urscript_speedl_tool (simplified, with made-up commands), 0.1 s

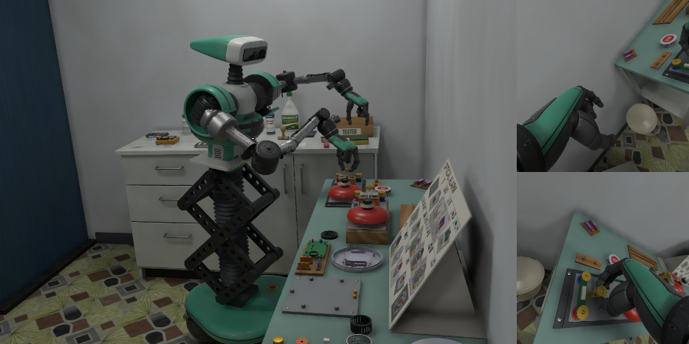R 308 572 1977, 0 100 1, 82 0 -58, 18, tips 7 31 123, 25 60 124, 6 67 126, -10 42 56, -22 42 51. L 403 455 2265, 1 100 0, -83 1 55, 41, tips 15 -9 125, 15 -85 126, 6 -43 74, -10 -40 66, -21 -39 59. Base. Camera 648, -2 28 96, 100 7 0

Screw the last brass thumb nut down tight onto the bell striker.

right: speedl(in_tool([-0.002, 0.005, 0.000, -0.02, 0.04, -1.83]), a=5)
right: rq_move(199)
right: set_thumb([-0.002, -0.009, 0.001])
right: set_index([-0.005, 0.023, 0.001])
right: set_middle([-0.001, 0.014, 0.000])
right: set_ring([0.000, 0.000, 0.000])
right: set_little([0.000, 0.000, 0.000])
left: speedl(in_tool([0.000, 0.000, 0.000, 0.00, 0.00, 0.00]), a=5)
left: rq_move(148)
left: set_thumb([0.000, 0.000, 0.000])
left: set_index([0.000, 0.000, 0.000])
left: set_middle([0.000, 0.000, 0.000])
left: set_ring([0.000, 0.000, 0.000])
left: set_little([0.000, 0.000, 0.000])
set_base([0.000, 0.000, 0.00])
